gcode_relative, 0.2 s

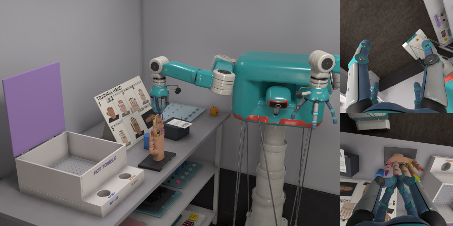R 313 -498 241, 2 0 -100, 67 -75 1, 0, tips 0 -6 121, 6 0 123, 0 6 122, -5 0 122. L 489 148 348, 0 0 -100, 0 -100 0, 126, tips 0 73 123, 73 0 123, 0 -73 123, -73 0 123. Base. Camera 2011 64 921, -89 -27 -36, -29 96 0

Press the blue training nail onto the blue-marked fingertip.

G4 P0
